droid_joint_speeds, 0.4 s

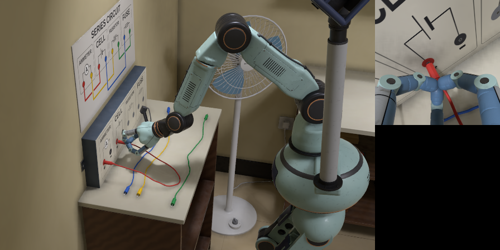R joints -16 39 114 35 -37 134, 614 96 74, 80 -11 -59, -58 -41 -71, 0, tips 0 -7 131, 9 4 133, -7 3 133. Torso joints 296. Base. Camera 86 1525 1122, 18 -82 -54, -97 -22 2

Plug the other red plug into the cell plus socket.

[0.01, 0.02, -0.05, 0.01, 0.02, -0.02, 0.99, 0.000, 0.007, -0.004, -0.005, -0.004, -0.007, 0.008, -0.004, -0.009, 0.000, 0.000, 0.000, 0.000]
